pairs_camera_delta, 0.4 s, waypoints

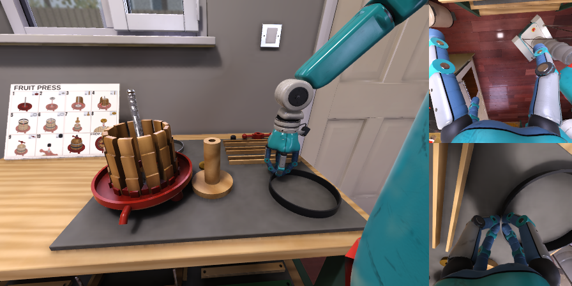R 184 80 470, 0 91 41, -26 40 -88, 7, tips 0 -10 123, 11 0 123, 0 11 123, -8 0 124. L -441 -69 -106, 0 91 41, 70 -29 65, 126, tips 0 73 123, 96 0 109, 0 -73 123, -96 0 109. Base. Head -46 24. Camera 297, 0 -91 -41

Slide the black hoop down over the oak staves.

R: position x=+1 y=-12 z=-6 grip=-7 thumb thumb_x=+0 thumb_y=+31 thumb_z=-26 index index_x=-41 index_y=+0 index_z=-39 middle middle_x=+0 middle_y=-42 middle_z=-40 ring ring_x=+39 ring_y=+0 ring_z=-41 | L: position x=+8 y=+3 z=+14 rotation rx=+2.5 ry=+3.6 rz=+0.5 thumb thumb_x=+0 thumb_y=+0 thumb_z=+0 index index_x=+0 index_y=+0 index_z=+0 ring ring_x=+0 ring_y=+0 ring_z=+0 | base forward=+0 left=+0 turn_left=+0.0
